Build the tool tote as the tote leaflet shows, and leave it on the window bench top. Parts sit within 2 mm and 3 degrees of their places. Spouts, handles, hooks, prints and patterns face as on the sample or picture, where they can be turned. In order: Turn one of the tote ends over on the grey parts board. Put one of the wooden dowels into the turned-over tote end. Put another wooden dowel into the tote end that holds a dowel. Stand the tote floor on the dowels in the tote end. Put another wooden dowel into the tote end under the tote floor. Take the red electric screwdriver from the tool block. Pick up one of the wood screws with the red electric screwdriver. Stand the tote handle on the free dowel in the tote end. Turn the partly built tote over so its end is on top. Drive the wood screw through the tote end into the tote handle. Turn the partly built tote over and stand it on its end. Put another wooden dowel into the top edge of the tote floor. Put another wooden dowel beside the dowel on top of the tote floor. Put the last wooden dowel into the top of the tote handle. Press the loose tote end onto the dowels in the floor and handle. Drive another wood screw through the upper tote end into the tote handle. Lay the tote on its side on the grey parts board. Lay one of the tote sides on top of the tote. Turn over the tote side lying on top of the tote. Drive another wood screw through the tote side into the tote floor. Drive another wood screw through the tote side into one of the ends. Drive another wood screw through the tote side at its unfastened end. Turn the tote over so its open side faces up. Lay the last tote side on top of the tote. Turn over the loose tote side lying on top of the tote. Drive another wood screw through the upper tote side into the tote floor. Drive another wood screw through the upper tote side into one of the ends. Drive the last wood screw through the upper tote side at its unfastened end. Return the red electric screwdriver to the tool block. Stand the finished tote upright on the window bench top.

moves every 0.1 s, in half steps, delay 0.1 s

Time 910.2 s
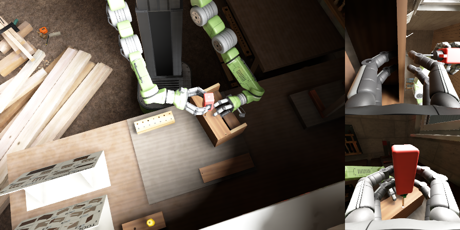C568 R535773371598514488489498401035t519477645i518528647m482528647r482477644e446774449 L547812375411500454500400501023t518519647i518481646m482481647r482519646e562774455

R504510500 L518496514512498480500e483514534
R500488502 L526494520514498476500
R484472504 L536494525512500480500
R462458507 L539494529508500484500
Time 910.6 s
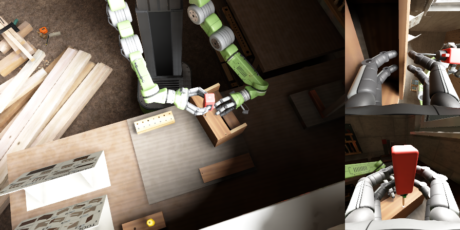C568 R535772370598517488488500401035t519477645i518528647m482528647r482477645e446773449 L552812377413517454485401492023t518519647i518481646m482481647r482519646e559776461

R430468511 L530494525504500490500
R404490512 L518496518502500494500
R390514510 L508498510
R386528504
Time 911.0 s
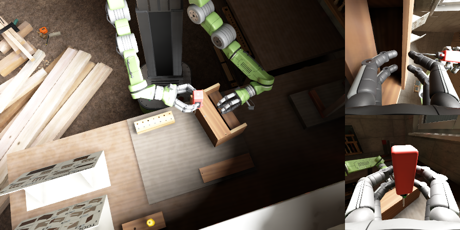C568 R520768372598517487487499401035t519477645i518528647m482528646r482477645e441774453 L558812381414524455479403489023t518519647i518481646m482481647r482519646e560774463

R390538502500498498500
R394542502
R400544502
R410542502
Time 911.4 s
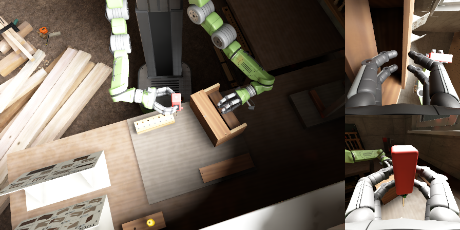C568 R497776372598517487487500401035t519477645i518528647m482528646r482477645e432778457 L559812381414524455479403489023t518519647i518481646m482481647r482519646e561774463

R426538505
R442532503498500500500
R456524501
R466518501
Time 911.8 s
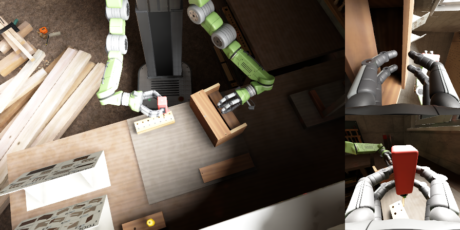C568 R483784373598517487487499401035t519477645i518528647m482528646r482477645e427780458 L558812381414524455479403489023t518519647i518481646m482481647r482519646e561774463

R476514502
R484508502
Ri500446465r500549468
R496498504
